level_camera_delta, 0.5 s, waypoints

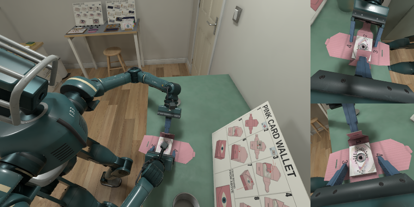R 1 663 347, 20 63 75, 97 0 -26, 90. L 23 620 434, -18 75 -64, -96 1 28, 0. Base. Camera 680, -4 70 71, 100 6 0

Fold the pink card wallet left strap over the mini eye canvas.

R499508499498500501500 L494512475517500496501 B500500500
